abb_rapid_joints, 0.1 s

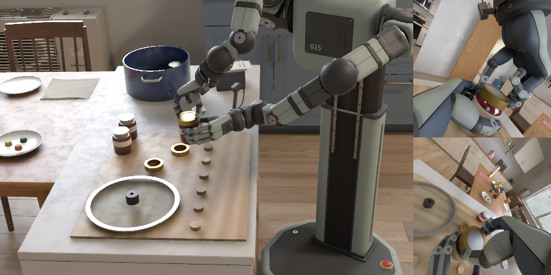R joints 140 -13 11 104 42 -34 79, 490 -242 1018, 2 0 -100, 7 -100 0, 49, tips 24 9 104, 17 71 105, 4 68 105, -8 36 46. L joints 85 -12 47 85 -32 65 4, 494 -238 984, 33 -93 -14, -94 -33 -1, 56, tips 12 -5 104, 18 -73 105, 4 -73 106, -11 -73 103. Torso joints 772. Base. Camera 1677 671 1792, -71 -51 -49, -56 82 -5
T_ROB_R: MoveAbsJ [139.8,-12.8,11.1,104.0,42.2,-34.1,78.8], vmax, fine, tool0;
T_ROB_R: g_MoveTo 48.5;
T_ROB_R: Set_thumb [23.8,8.6,104.3];
T_ROB_R: Set_index [17.0,71.4,105.0];
T_ROB_R: Set_middle [4.3,68.1,105.0];
T_ROB_R: Set_ring [-8.3,35.9,46.4];
T_ROB_L: MoveAbsJ [85.2,-11.9,46.6,85.3,-32.2,64.7,3.6], vmax, fine, tool0;
T_ROB_L: g_MoveTo 55.7;
T_ROB_L: Set_thumb [11.9,-4.5,104.1];
T_ROB_L: Set_index [18.4,-72.9,105.4];
T_ROB_L: Set_middle [4.0,-72.7,105.7];
T_ROB_L: Set_ring [-10.6,-72.5,102.6];
Set_torso [771.8];
Set_base [0.0,0.0,0.0];

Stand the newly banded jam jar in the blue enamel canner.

T_ROB_R: MoveAbsJ [139.9,-12.7,11.1,103.9,42.2,-34.3,78.9], vmax, fine, tool0;
T_ROB_R: g_MoveTo 33.5;
T_ROB_R: Set_thumb [19.8,48.6,91.3];
T_ROB_R: Set_index [16.5,49.3,101.2];
T_ROB_R: Set_middle [4.2,51.3,101.2];
T_ROB_R: Set_ring [-8.3,35.9,46.3];
T_ROB_L: MoveAbsJ [85.1,-12.0,46.6,85.3,-32.2,65.1,3.5], vmax, fine, tool0;
T_ROB_L: g_MoveTo 61.3;
T_ROB_L: Set_thumb [11.9,-0.5,104.1];
T_ROB_L: Set_index [18.4,-76.9,105.4];
T_ROB_L: Set_middle [4.0,-77.7,105.7];
T_ROB_L: Set_ring [-10.6,-77.5,102.6];
Set_base [0.1,-0.1,0.0];
